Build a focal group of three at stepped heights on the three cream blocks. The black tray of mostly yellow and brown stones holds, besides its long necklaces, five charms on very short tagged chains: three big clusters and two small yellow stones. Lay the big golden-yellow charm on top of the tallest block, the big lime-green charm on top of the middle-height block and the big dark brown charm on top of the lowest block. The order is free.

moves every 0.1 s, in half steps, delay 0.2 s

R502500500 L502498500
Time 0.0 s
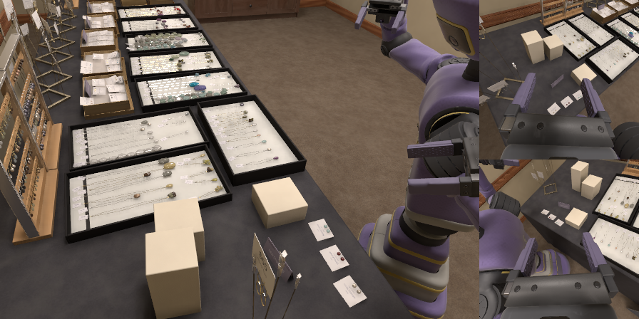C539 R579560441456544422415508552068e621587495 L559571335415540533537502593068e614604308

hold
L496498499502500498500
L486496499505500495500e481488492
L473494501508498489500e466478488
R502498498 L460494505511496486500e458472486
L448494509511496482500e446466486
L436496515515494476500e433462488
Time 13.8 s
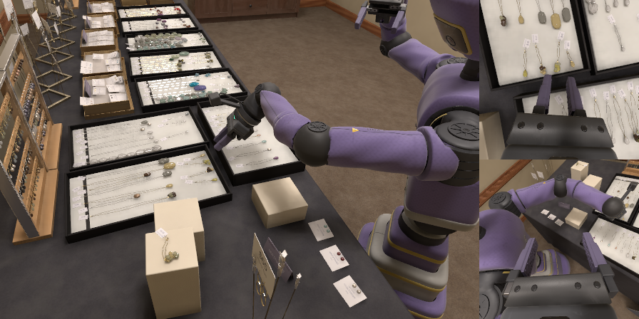C539 R579560441456544422415508552068e621587495 L491633427436576495493501600022e541593376

L495510495
L485520493
L475530493502500500500
L471538493
L475538493
L483536495
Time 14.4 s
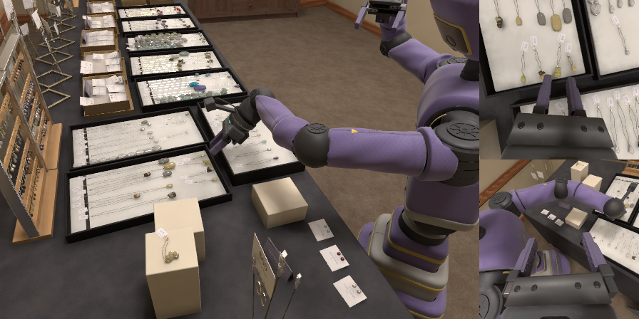C539 R579560441456544422415508552068e621587495 L487638426436577496493500600022e541595377

L491528494
L497520495
L501510496
hold
hold
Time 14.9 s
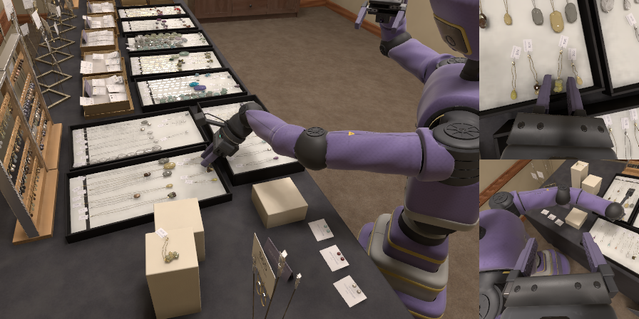C539 R579560441456544422415508552068e621587495 L482647426436577496493500600022e543599381

L503498496500498500478
hold
hold
hold
L505494497
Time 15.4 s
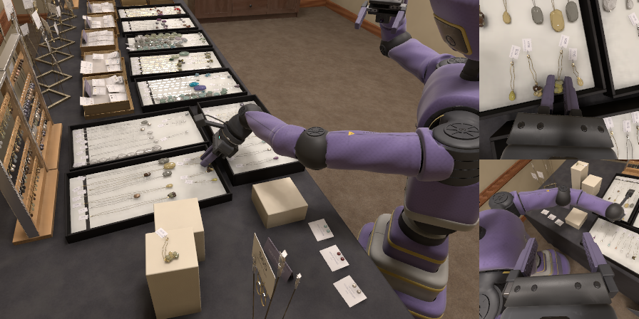C539 R579560441456544422415508552068e621587495 L482648426436577495493500600013e543600382

L501480496
L497464493
L493442484
L493424474
L493418458
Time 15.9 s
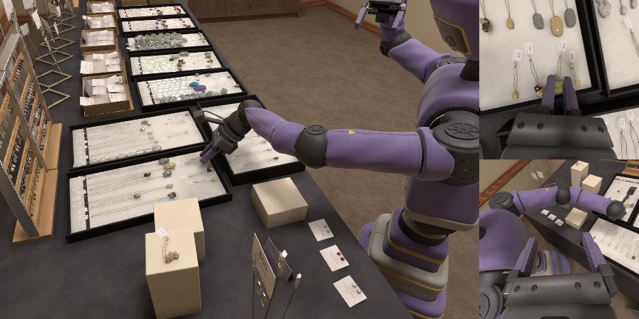C539 R579560441456544422415508552068e621587495 L481644425436577495493500600012e543598381

L495424450
L496442457
L498460469e497476483
L501480484
hold
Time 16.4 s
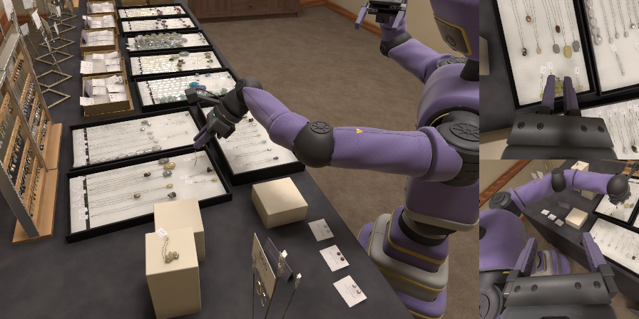C539 R579560441456544422415508552068e621587495 L479624416436577495493500600012e540588370

hold
hold
hold
L504498499
hold
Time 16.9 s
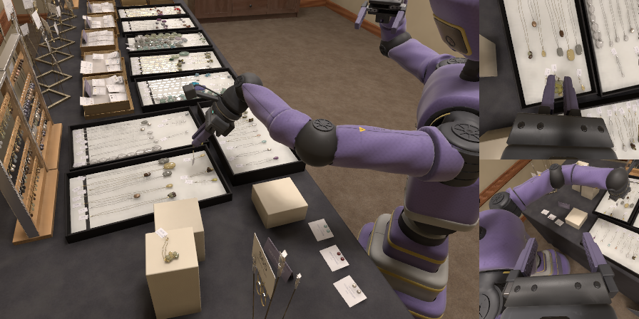C539 R579560441456544422415508552068e621587495 L478622414436577495493500600012e539586368

hold
L504500499
L503498496
L495494483500496502500
L488490463500490502500
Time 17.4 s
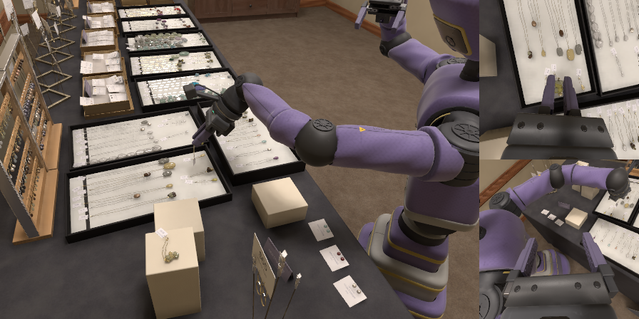C539 R579560441456544422415508552068e621587495 L479622414436577495493500600012e539586368

L479484439499484504500
L468480417499478508500
L464476406499474508500
L465476402499474508500
L476484400499476508500
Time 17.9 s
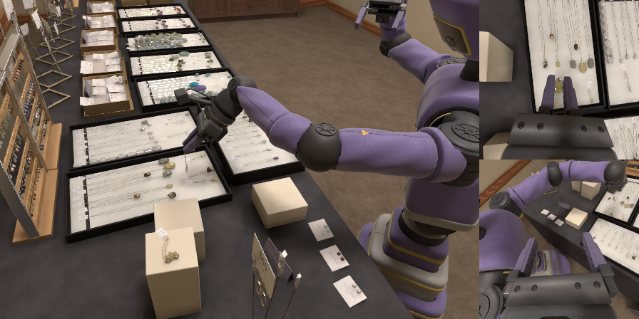C539 R579560441456544422415508552068e621587495 L473619402434574487481500598012e539585363

L491494403499482506500
L512508415500490502500
L526518425
L530520434
L529518444
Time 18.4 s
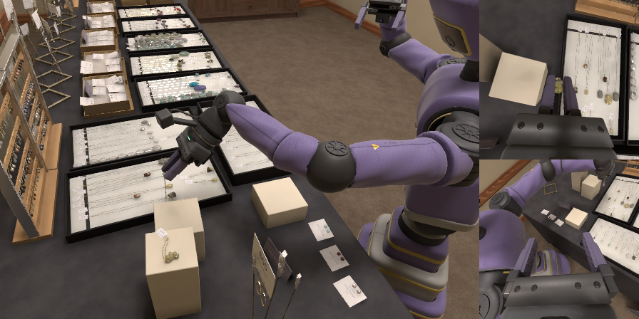C539 R578560441456544422415508552068e621587495 L468617376434571475463499593012e541585349

L523520451
L520524459
L516522468
L512518478
L508510487
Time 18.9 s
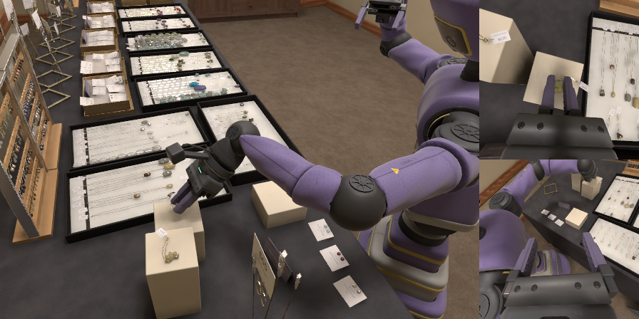C539 R578560441456544422415508552068e621587495 L474623361434571474463499593012e547588334

hold
hold
L504498501
hold
hold
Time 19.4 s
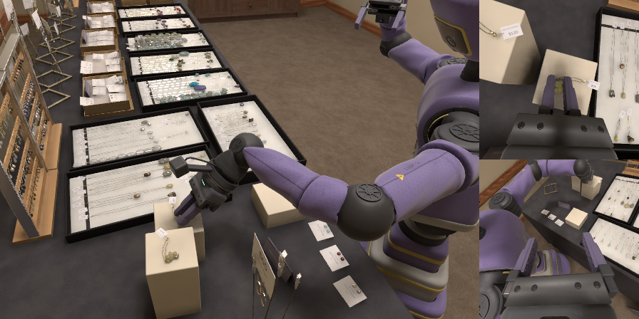C539 R578560441456544422415508552068e621587495 L476626357434571474463500593012e549589331

L502498500500500500514
hold
hold
L504498501
hold
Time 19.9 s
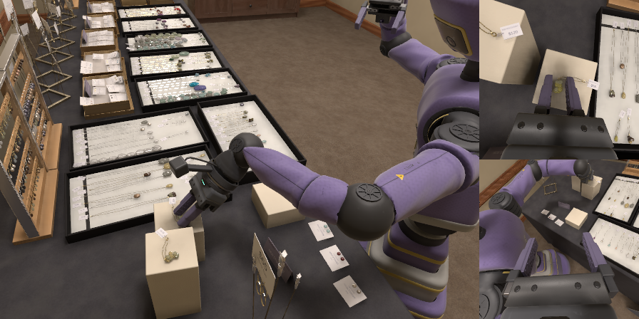C539 R578560441456544422415508552068e621587495 L476626357434571474463500593025e549589332

L508488501
L515474507
L524462525
L530458548
L532470571e476486540
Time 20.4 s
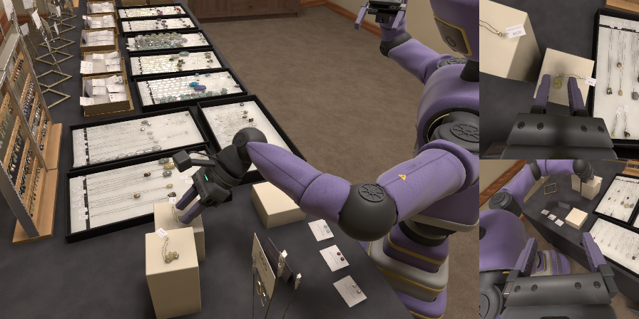C539 R578560441456544422415508552068e621587495 L478622359434571474463499593026e549588331

L528488591e469490559
L525502598e466498573
L522508600e472502576
L523516598500502502500
L523524594
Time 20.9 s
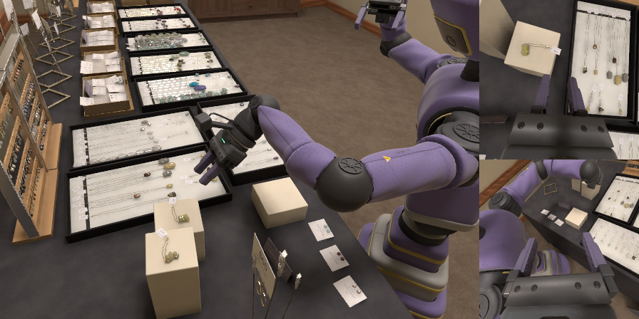C539 R578560441456544422415508552068e621587495 L485618381434571474463500593026e544585342

L524532592
L522538591
L521540585
L520538579500502500500
L517532562
